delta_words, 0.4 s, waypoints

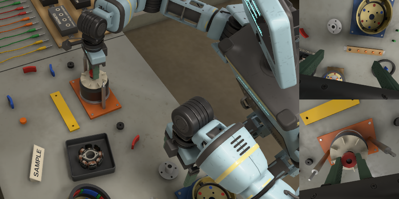R -117 901 868, -1 100 0, -42 -1 91, 30. L 147 811 466, -1 100 0, 41 1 -91, 110. Base. Camera 1029, 7 76 64, 100 -9 0

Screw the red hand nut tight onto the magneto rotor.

R right 0 cw 52 close 30 L right 0
